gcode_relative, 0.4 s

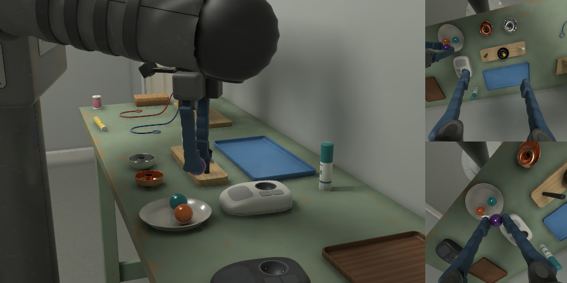R 349 -53 104, 0 1 -100, 36 93 1, 31. L 405 158 261, 0 0 -100, 12 99 0, 124. Camera 303 -968 421, 8 95 -30, 100 -8 -1

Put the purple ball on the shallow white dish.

T1 G91 G1 X-46.0 Y-13.7 Z-16.5 A0.0 B-0.3 C16.5 S25.5
